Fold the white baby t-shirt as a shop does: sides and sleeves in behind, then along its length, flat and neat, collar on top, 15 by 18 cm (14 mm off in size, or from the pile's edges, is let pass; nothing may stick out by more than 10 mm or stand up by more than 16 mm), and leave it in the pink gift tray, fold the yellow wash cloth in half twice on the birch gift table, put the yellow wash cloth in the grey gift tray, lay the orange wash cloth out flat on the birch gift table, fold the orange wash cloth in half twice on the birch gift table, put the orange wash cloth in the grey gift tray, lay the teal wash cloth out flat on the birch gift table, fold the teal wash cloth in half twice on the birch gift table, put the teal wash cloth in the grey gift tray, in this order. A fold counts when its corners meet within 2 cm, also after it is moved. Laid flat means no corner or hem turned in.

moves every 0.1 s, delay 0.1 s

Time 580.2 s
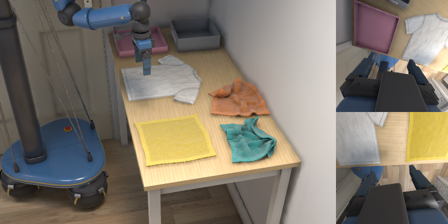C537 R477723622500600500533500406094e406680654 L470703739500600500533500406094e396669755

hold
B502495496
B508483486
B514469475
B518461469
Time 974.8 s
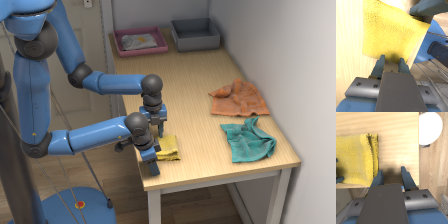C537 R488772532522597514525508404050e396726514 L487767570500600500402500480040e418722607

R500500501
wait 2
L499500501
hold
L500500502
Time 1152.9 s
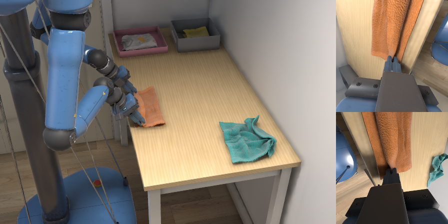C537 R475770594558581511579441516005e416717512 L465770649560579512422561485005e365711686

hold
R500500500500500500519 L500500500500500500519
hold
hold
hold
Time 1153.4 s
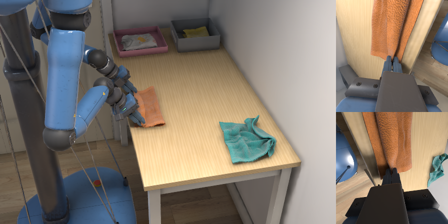C537 R475770594558581512579441516020e416717512 L465770649560579512422561485021e365711686

hold
hold
hold
R499497500499500502500 L497498500499500502500
R496494499499500504500 L495495499499500504500
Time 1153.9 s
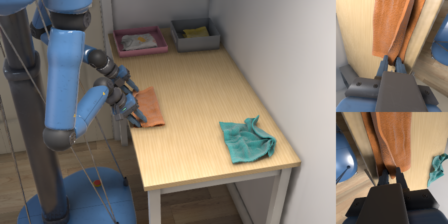C537 R475770594558581512579441516024e416717512 L465769649560579512423561485023e365711687

R492493498499500506500 L492493498499500506500
R488492497498500507500 L488492497499500507500
R485490497498500508500 L485491497498500508500
R485488497498500509500 L485488497498500509500
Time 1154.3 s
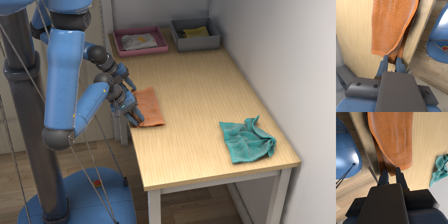C537 R472767593551585510584448517024e415717512 L461767648554584511418555484024e364710687

R489486498498500510500 L489485498498500510500
R493484499498500511500 L493484498498500510500
R498483499498500510500 L498484499498500510500
R501484500498500508500 L502484500498500509500
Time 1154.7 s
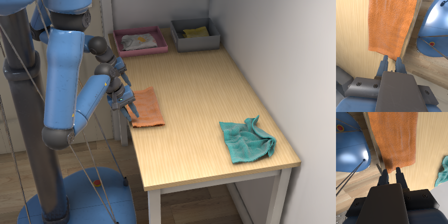C537 R467761592538592508591462518024e414718515 L456761647541591508411542483024e364711683

R503488501499500507500 L503487501498500507500
R504491501499500505500 L503491501499500505500
R503495501 L503495500
hold
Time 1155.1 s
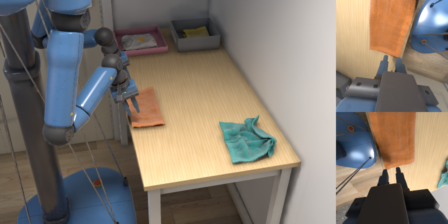C537 R468755593528596506594472519024e413721523 L457755647531595506407532482024e367715674

L500500500
hold
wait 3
L501501500
hold
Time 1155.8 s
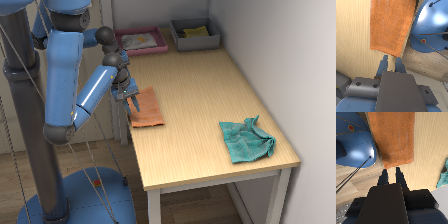C537 R468755593527596506594472519024e413721524 L458755647531595506407531482024e367716673

hold
hold
R503500499501502501526 L503500502500497501522
R506500497502504501500 L507500505499494501500
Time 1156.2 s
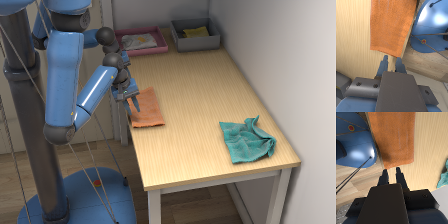C537 R469755593527596506594472518024e412721524 L458755647530595506407531480024e368716672

R509501496503506501500 L511501508498492501500
R511501495505508502500 L515501510498490501500
R514501495506510502500 L517501512498488501500
R516501494506511502500 L519501514497486501500
